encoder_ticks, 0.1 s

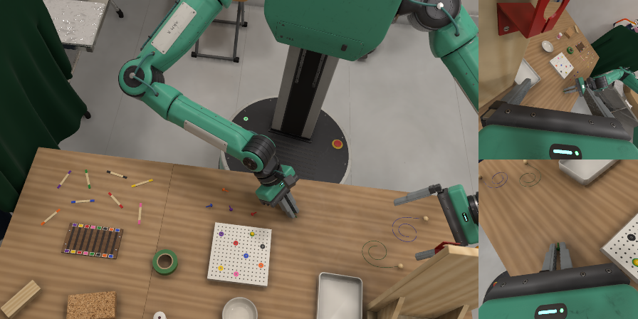R joints 56 28 -81 105 -128 49 11, 542 60 16, 26 61 -75, 92 -40 -1, 9. L joints 46 51 -21 99 -80 80 -4, 629 290 281, 30 -75 -59, -67 -61 43, 110. Torso joints 622. Camera 1080 -4 1156, -49 -9 -87, -28 96 6
2687,2367,1124,3247,595,2607,2179,9,2567,2632,1809,3176,1134,2961,1998,110,622

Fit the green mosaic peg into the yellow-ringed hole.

2686,2367,1124,3248,595,2607,2179,6,2567,2632,1809,3176,1134,2961,1998,110,622
